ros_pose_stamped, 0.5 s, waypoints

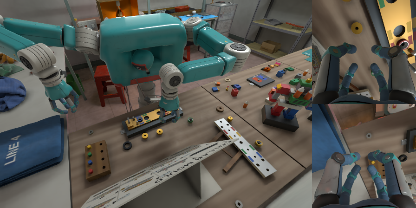R 308 -377 184, 0 0 -100, 78 63 0, 24, tips 0 -18 123, 19 0 123, 0 19 123, -19 0 123. L 403 11 94, -1 -1 -100, -87 -50 1, 41, tips 0 28 123, 28 0 123, 0 -27 123, -28 0 123. Base. Camera 803 -151 576, -71 19 -68, 29 96 -3
right_pose: {position: {x: 0.3083, y: -0.3766, z: 0.1839}, orientation: {x: -0.433, y: -0.902, z: -0.001, w: 0.003}}
right_gripper: {position: 0.0241}
right_thumb: {thumb_x: 0.0000, thumb_y: -0.0184, thumb_z: 0.1231}
right_index: {index_x: 0.0189, index_y: 0.0000, index_z: 0.1232}
right_middle: {middle_x: 0.0000, middle_y: 0.0190, middle_z: 0.1230}
right_ring: {ring_x: -0.0188, ring_y: 0.0000, ring_z: 0.1229}
left_pose: {position: {x: 0.4028, y: 0.0109, z: 0.0941}, orientation: {x: 0.865, y: -0.501, z: 0.000, w: 0.008}}
left_gripper: {position: 0.0414}
left_thumb: {thumb_x: 0.0000, thumb_y: 0.0277, thumb_z: 0.1233}
left_index: {index_x: 0.0277, index_y: 0.0000, index_z: 0.1231}
left_middle: {middle_x: 0.0000, middle_y: -0.0271, middle_z: 0.1226}
left_ring: {ring_x: -0.0278, ring_y: 0.0000, ring_z: 0.1229}
base: {forward: 0.0000, left: 0.0000, turn_left: 0.000}

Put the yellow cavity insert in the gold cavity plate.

right_pose: {position: {x: 0.3082, y: -0.3764, z: 0.1841}, orientation: {x: -0.433, y: -0.902, z: -0.001, w: 0.003}}
right_gripper: {position: 0.0245}
right_thumb: {thumb_x: 0.0000, thumb_y: -0.0182, thumb_z: 0.1231}
right_index: {index_x: 0.0192, index_y: 0.0000, index_z: 0.1227}
right_middle: {middle_x: 0.0000, middle_y: 0.0184, middle_z: 0.1234}
right_ring: {ring_x: -0.0192, ring_y: 0.0000, ring_z: 0.1230}
left_pose: {position: {x: 0.5017, y: 0.1762, z: 0.0827}, orientation: {x: 0.911, y: -0.412, z: -0.002, w: 0.003}}
left_thumb: {thumb_x: 0.0000, thumb_y: 0.0278, thumb_z: 0.1233}
left_index: {index_x: 0.0272, index_y: 0.0000, index_z: 0.1230}
left_middle: {middle_x: 0.0000, middle_y: -0.0272, middle_z: 0.1226}
left_ring: {ring_x: -0.0280, ring_y: 0.0000, ring_z: 0.1229}
